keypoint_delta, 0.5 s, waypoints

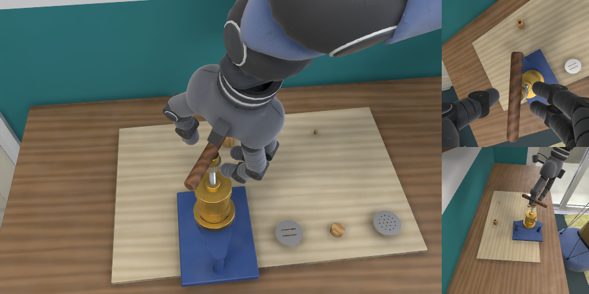R -16 468 341, -21 94 26, 86 30 -41, 45, tips 0 -35 177, 15 33 179, -15 33 178. Camera 1551, -1 81 59, 100 1 0

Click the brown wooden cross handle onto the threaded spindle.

R509461493467490511527512485t500483500i500517500m500517500
